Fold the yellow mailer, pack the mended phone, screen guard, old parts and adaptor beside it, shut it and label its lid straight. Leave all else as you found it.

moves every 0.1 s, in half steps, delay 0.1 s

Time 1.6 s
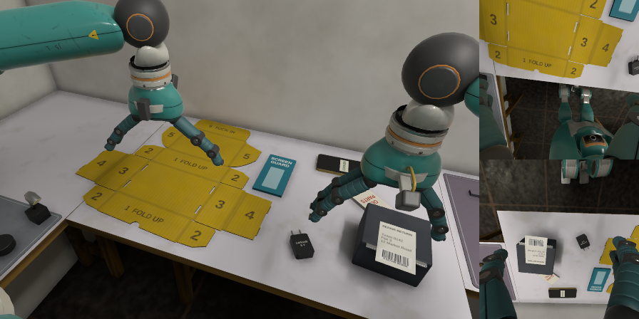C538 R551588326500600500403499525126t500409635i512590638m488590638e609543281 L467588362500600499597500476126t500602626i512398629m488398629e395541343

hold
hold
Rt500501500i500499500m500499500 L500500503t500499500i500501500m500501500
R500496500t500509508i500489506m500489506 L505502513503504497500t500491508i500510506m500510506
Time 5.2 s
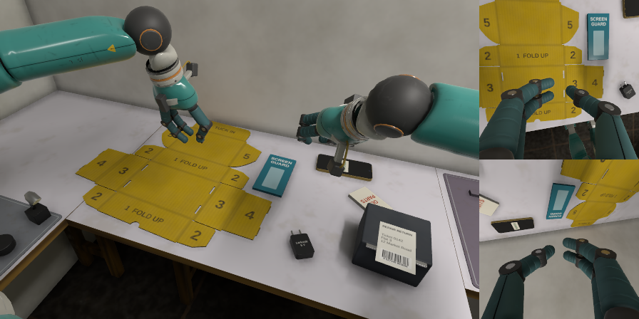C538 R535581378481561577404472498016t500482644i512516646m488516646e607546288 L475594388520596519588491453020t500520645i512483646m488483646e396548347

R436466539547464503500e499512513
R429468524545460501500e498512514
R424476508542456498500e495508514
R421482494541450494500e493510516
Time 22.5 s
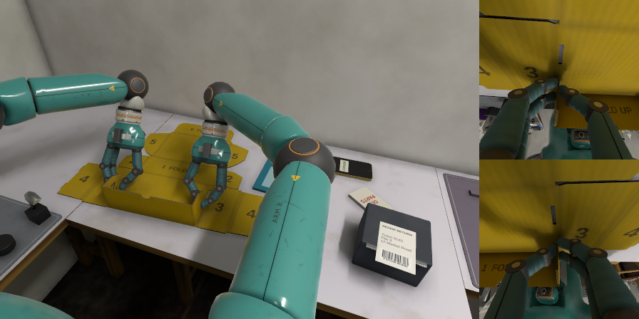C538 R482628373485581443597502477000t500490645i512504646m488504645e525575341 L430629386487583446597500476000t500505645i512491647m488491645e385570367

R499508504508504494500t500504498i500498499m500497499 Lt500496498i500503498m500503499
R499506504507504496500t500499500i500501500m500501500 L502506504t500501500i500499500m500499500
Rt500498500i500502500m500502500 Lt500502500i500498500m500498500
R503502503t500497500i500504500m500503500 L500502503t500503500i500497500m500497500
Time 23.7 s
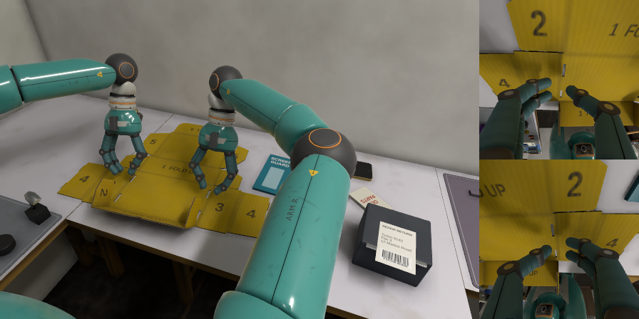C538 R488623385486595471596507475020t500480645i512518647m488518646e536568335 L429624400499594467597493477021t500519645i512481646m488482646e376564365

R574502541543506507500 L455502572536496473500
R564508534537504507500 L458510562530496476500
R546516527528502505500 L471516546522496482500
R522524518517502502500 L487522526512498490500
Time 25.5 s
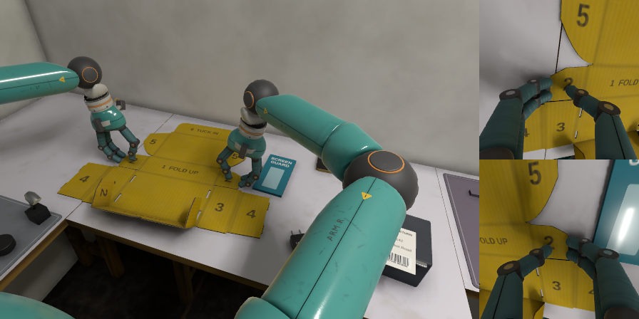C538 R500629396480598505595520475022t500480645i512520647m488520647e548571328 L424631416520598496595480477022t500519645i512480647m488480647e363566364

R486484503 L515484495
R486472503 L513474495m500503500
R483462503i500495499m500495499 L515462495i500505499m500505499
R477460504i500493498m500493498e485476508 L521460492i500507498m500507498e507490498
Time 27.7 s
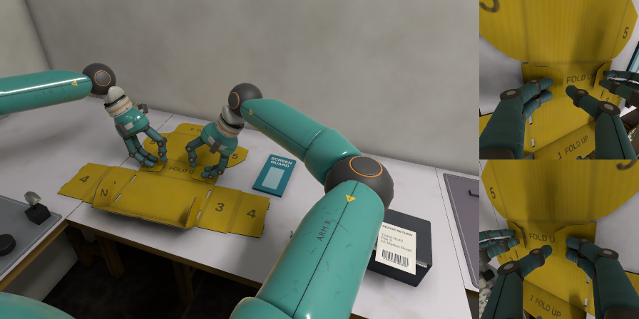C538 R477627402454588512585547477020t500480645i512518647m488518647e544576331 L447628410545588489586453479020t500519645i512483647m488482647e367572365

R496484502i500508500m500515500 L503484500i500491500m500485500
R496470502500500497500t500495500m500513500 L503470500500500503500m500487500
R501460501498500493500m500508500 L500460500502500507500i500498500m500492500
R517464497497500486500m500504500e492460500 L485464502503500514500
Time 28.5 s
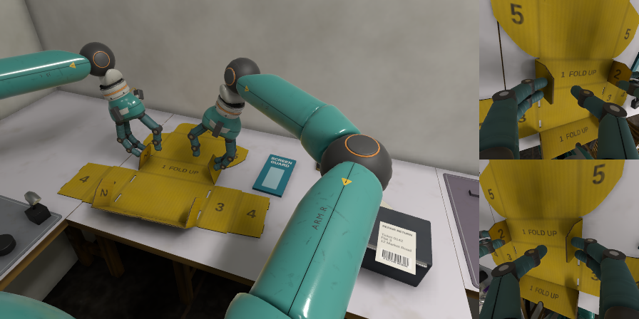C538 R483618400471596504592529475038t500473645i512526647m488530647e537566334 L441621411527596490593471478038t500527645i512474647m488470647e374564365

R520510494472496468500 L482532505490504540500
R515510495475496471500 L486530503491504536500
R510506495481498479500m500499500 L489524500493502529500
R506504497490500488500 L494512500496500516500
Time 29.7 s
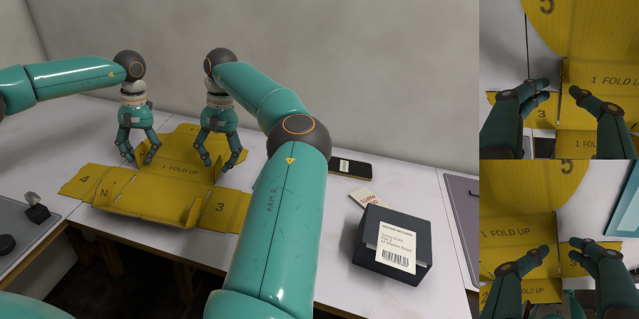C538 R488620398496598482597500474027t500477645i512522647m488521647e522565341 L435628412496599485597500476027t500523645i512478647m488479647e388566366

Rt500505500i500495500m500494500 Lt500496500i500505500m500506500
Rt500505500i500495500m500494500 Lt500496500i500505500m500506500
Rt500505500i500495500m500494500 Lt500496500i500505500m500506500
Rt500505500i500495500m500494500 Lt500496500i500505500m500506500
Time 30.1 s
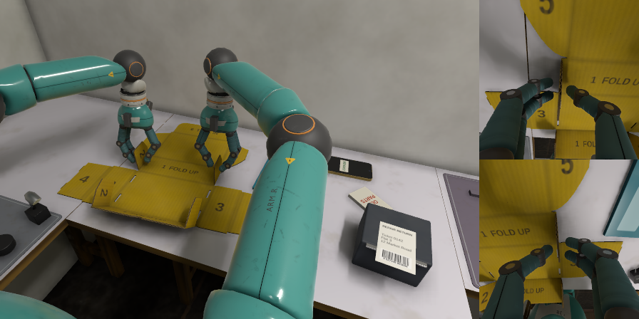C538 R488620398496598482597500474015t500483645i512516647m488514647e522565341 L435628412496599484597500477017t500518645i512484647m488486647e388566366

Rt500505500i500495500m500494500 Lt500496500i500505500m500506499
Rt500505500i500495500m500494500 Lt500496500i500505500m500506499
Rt500505500i500495500m500494500 Lt500496500i500505500m500506500
R500500497504500498500t500505500i500495500 Lt500496500i500505500
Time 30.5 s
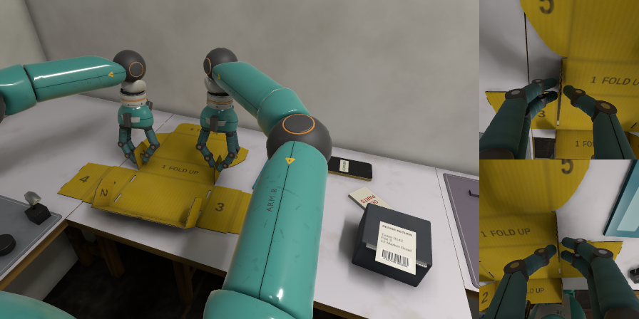C538 R488620398496598482597500474003t500489645i512511647m488508647e522565341 L435628412496599484597500477006t500514645i512489647m488492646e388566366

R501498496510500498500t500499500i500494500m500499499 L501500499506500500500t500496500i500505500
R501498493524500495500t500504498i500497499m500494498 L501498496520500496500t500500501i500501500m500501499
R501498487536500490500t500514493i500491495m500487494 L503496491535500492500t500492496i500506497m500508496
R501496484542500490500t500523487i500486492m500481491 L502496489542500490500t500483491i500513493m500515492e423460486
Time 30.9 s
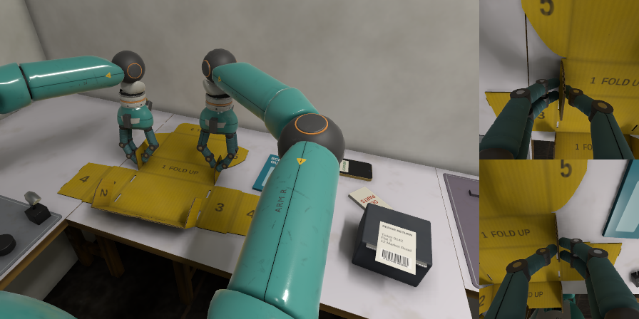C538 R489620397499600495597499474000t500489646i512507647m488506647e532562336 L436628412498600494597500476001t500512646i512493647m488494647e379562365

R501498484542500490500t500525486i500484491m500481490 L504496490543500489500t500476486i500517491m500520490
R501500484542500490500i500484491m500480490 L505498488542500490500m500519490
R501502484542498490500 L505500488542500490500
R499506483542498490500 L504500487543500489500
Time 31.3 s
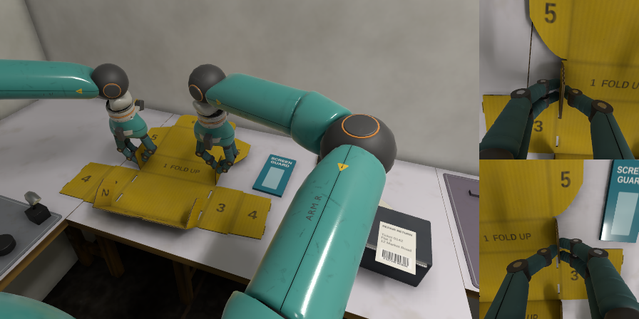C538 R489619395508596526597499474000t500492645i512506646m488505646e542558329 L437627410506596527597501476000t500510644i512496645m488496646e366556362

R501510482542500490500e525490479 L504500487543500489500
R498516479541500491500 L504500484542500490500
R496522475538500492500 L502502483536500490500
R493526469525502493500 L501502479525500493500
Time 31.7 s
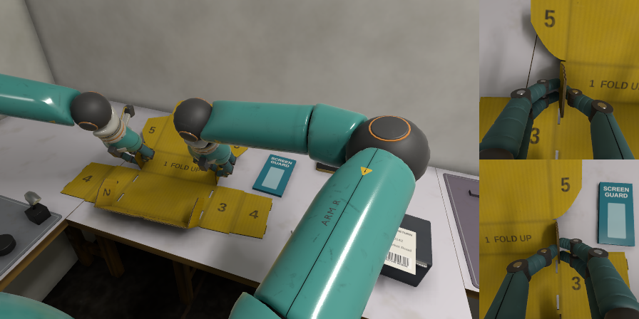C538 R489619391514582555597500475000t500492645i512506646m488505646e547557325 L437626408513582555597501476000t500510644i512495646m488495645e360554360

R492528465511502497500 L499502475514500497500
R490532464 L498506473
R491536459 L498510470
R491538459 L499516472
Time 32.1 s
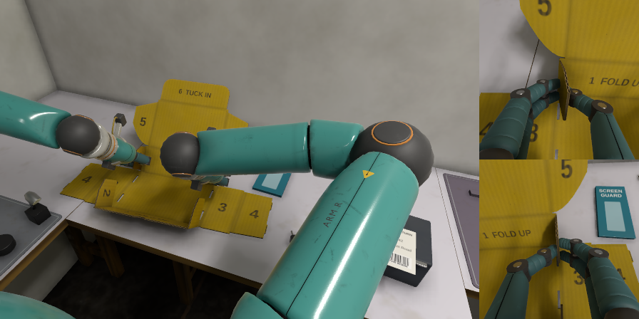C538 R486621385516575564597501475000t500492645i512505644m488506647e547559326 L436626403516576563597500476000t500510644i512496644m488495646e358555359

R493544466 L498520476
R495542476 L497520483496500502500
R498536482 L498520487
R500528489 L498518493i500514495
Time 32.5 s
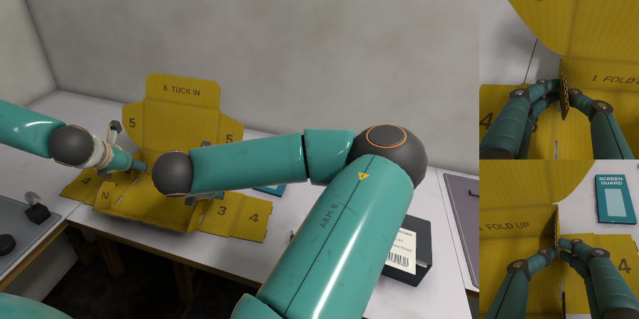C538 R485625379516575565597501474000t500492645i512505643m488506647e546561327 L435627398516575564597499476000t500510644i512496644m488496646e357556359

hold
hold
hold
Rt500512494i500492498m500489495
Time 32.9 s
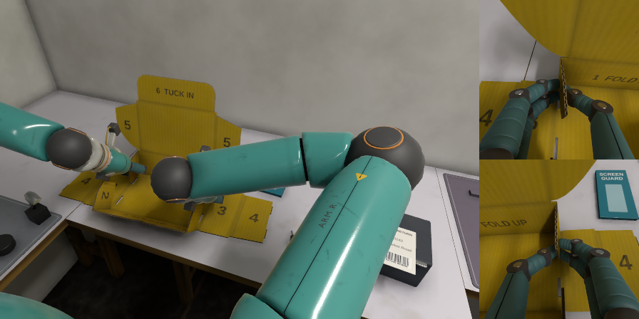C538 R485626378516575564597501474000t500492645i512505643m488506648e546561327 L435627398516575564597499476000t500510644i512495644m488496646e357556359

R500514497t500499500i500499500m500499500
Rt500498500i500501500m500502500
R501510499t500498500i500503500m500503500 L501514501
R503502500t500497500i500503500m500504500e499490499
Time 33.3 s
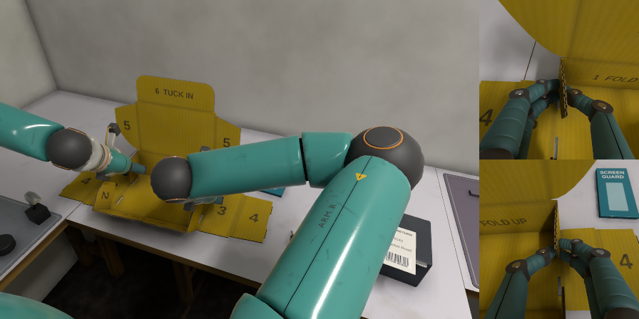C538 R485627377516576563597501475001t500489645i512507644m488507648e546561327 L435627398516575564597499476000t500510644i512495644m488496646e357556359

R503494500496500499500t500493500i500509501m500512500
R498484490489500500500t500491500i500512502m500512499
R494474480479502505500t500494500i500509502m500509499
R490468469473502508500
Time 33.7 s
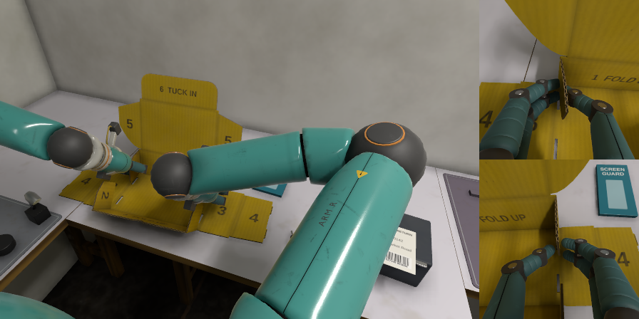C538 R484624376515580558597500475017t500482645i512516645m488517647e546557326 L436627398516575564597499476000t500510644i512495644m488496646e357556359

R489468462472502507500t500499500
R489480457480502504500
R487496455490500502500
R489504459496500502500 Lt500477487i500514495m500519490
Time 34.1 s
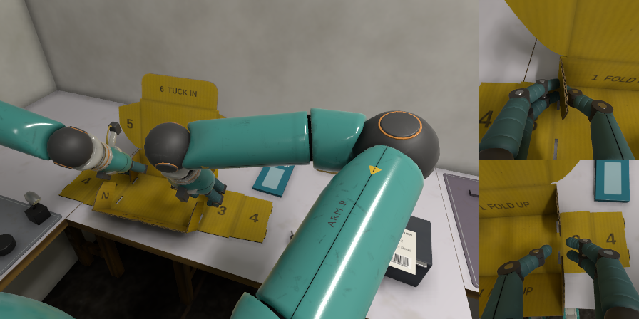C538 R482619366512589544596500473021t500480645i512518646m488519647e546554324 L435627398516575564597499476000t500510644i512495644m488496646e357556359

R492506468
R495504482
hold
hold
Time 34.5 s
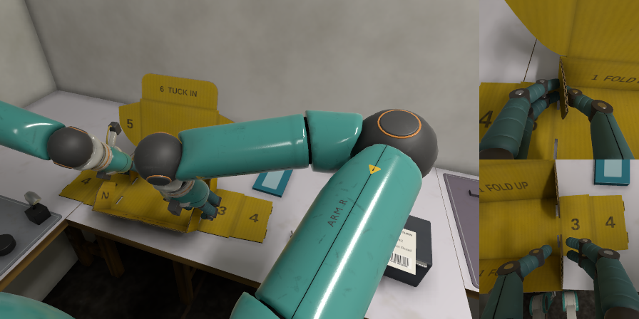C538 R480620360512589543596500473022t500480645i512518646m488519647e546554325 L436627398516575564597499476000t500510644i512495644m488496646e357556359

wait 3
R501502501
hold
hold
Li500513495m500520489
hold
R500500503t500504501i500497501m500495500 Lt500478487i500512496m500519490
R500500503496500502500t500504501i500496501 Lt500480489i500510497m500517491
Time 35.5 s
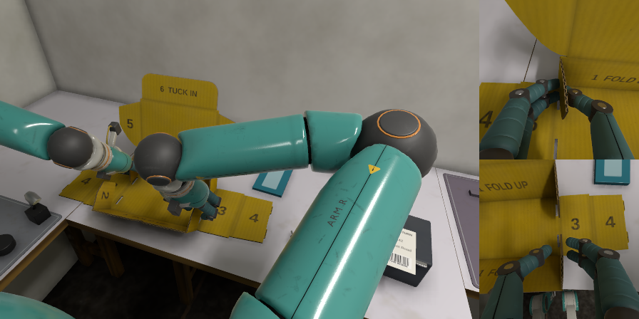C538 R480620361512589543596500473021t500481645i512518646m488519647e546554325 L436627398516575564597499476000t500510644i512495644m488496646e357556359

R500502503493500502500t500505500i500496500m500494500 Lt500481490i500509498
Rt500506500i500494500m500494500 Lt500482490m500516492
R500500503t500506500i500494500m500494500 Li500508498m500515492
Rt500506500m500494500 Lt500483491
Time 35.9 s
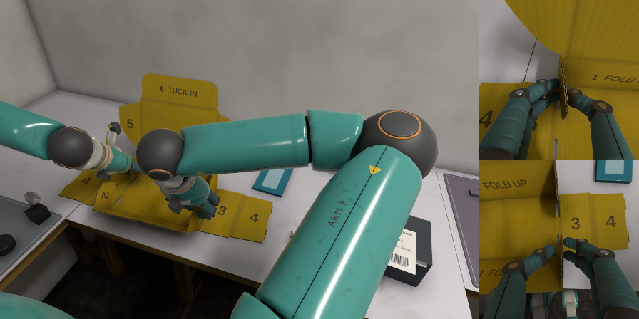C538 R480620361511591540596500473008t500487646i512513647m488512647e546554325 L436627398516575564597499476000t500510644i512494645m488496646e357556359

Rt500506500i500494500m500494500 Li500508498m500515493
Rt500506500i500494500m500494500 Lt500484491
R501500501499500501500t500502499i500499499m500498499 Lm500514493
R500502503493500502500t500507496i500495497m500494497e503494497 L498518496
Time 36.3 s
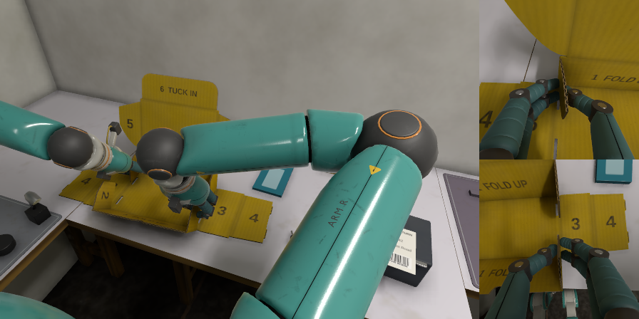C538 R480620361511591540596500473000t500491647i512508648m488509648e546554325 L436627398516575564597499476000t500510644i512494645m488496646e357556359

R502502507489500503500t500513492i500491495m500489494 L498518496499500501500t500484492i500508498
R503504511478500506500t500517491i500487494m500486493 L496520496503502500500
R505504515468500508500i500488495 L494522495507502501500e497508503
R503506517464500510500m500486493 L493524493508502500500e500510503
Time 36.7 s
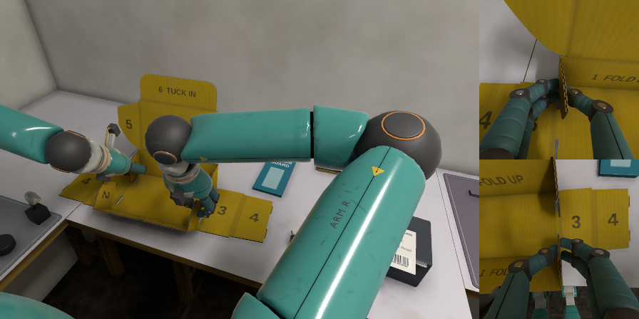C538 R481621363507597525596500473000t500493645i512507646m488508647e547555324 L435628397518572568597499475000t500510644i512494646m488496646e356557359

R503506517466500510500 L493524493508502500500
R503510517471500508500 L493522493506502500500
R505516518479500505500 L494522495503502500500
R505524518489500503500
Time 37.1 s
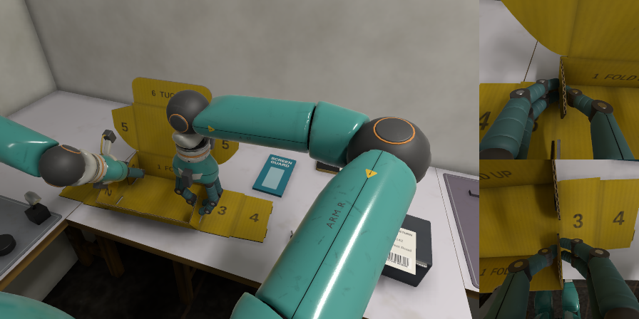C538 R481623366501600503596500473000t500493645i512507646m488508646e546558327 L435628397521566572596499473000t500510644i512494646m488495646e355559359

R505532518
R503532517
R502530513
R502522507
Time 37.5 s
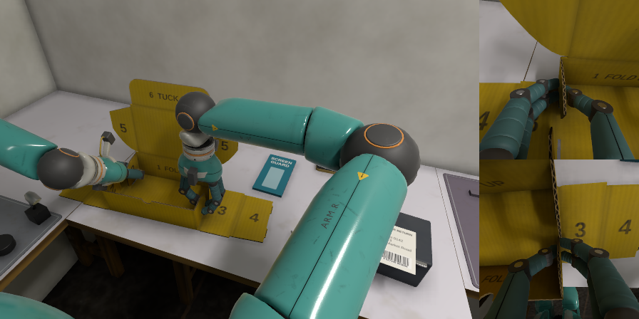C538 R482627369500600501596500473000t500493645i512507647m488508645e545561328 L435628396521565573596499473000t500510644i512494646m488495646e355559359

R500514503501500499500
hold
Ri500488494m500487496
L496516499497498503500
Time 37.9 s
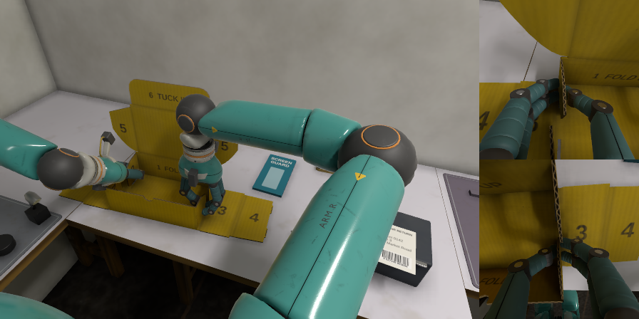C538 R482628369500600501597500474000t500493645i512507647m488508645e545561328 L435628396521565573596499473000t500510644i512494646m488495646e355559359

L496516499500500503500
L496518499503502503500
L496520499507502501500
L496520499510502498500
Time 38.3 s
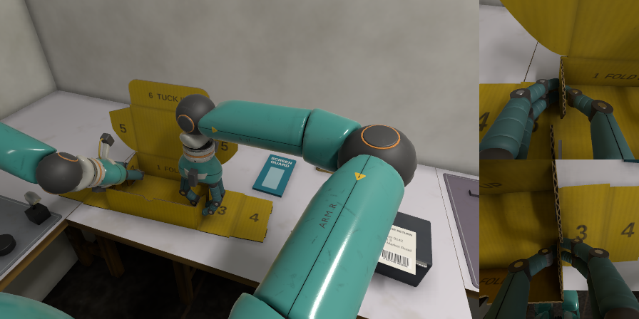C538 R482628369500600501596500474000t500493645i512507647m488508646e545561328 L435629396522561576596500472000t500510644i512494646m488495646e355561360

L494520500510502498500
L494522500508500500500
L496524499506500500500t500486493i500512494m500513494
L496524499
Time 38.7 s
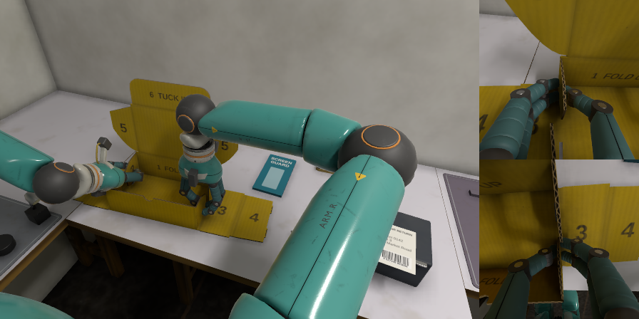C538 R482628369500600501596500474000t500493645i512507647m488508646e545561328 L435628396524557578596499471000t500510644i512494646m488495646e354562360

hold
hold
R500502503500500500500
hold
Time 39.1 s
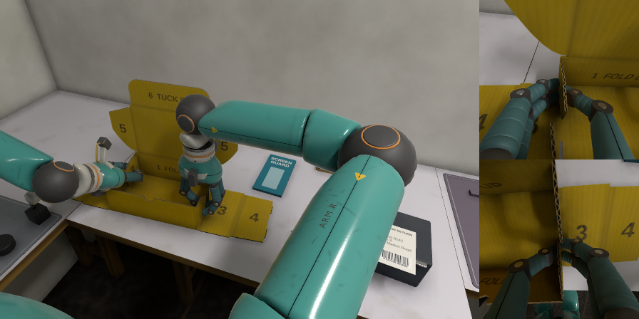C538 R482627369500600501597500474000t500493645i512507647m488508646e544561328 L435629396524557578596499471000t500510644i512494646m488495646e354562360

hold
hold
R500502503500500500500
hold
hold
